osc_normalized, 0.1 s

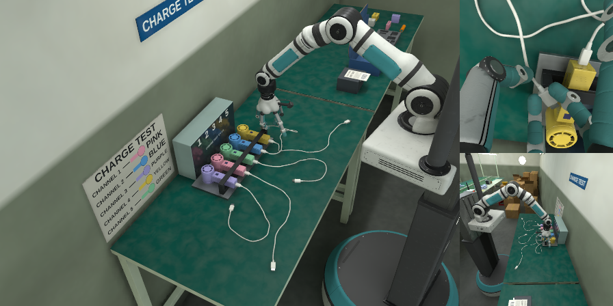R 657 60 87, -3 -6 -100, 57 82 -7, 26, tips 0 -19 144, 97 -32 141, 15 17 146, -14 16 145, -93 -31 143. Base. Camera -248 1257 1218, 53 -54 -65, -75 -65 -7

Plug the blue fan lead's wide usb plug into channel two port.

[0.001, 0.006, -0.008, 0.000, 0.000, 0.000, 0.71, 0.000, 0.000, 0.000, 0.000, 0.000, 0.000, 0.000, 0.000, 0.000, 0.000, 0.000, 0.000, 0.000, 0.000, 0.000, 0.000, 0.000, 0.000]
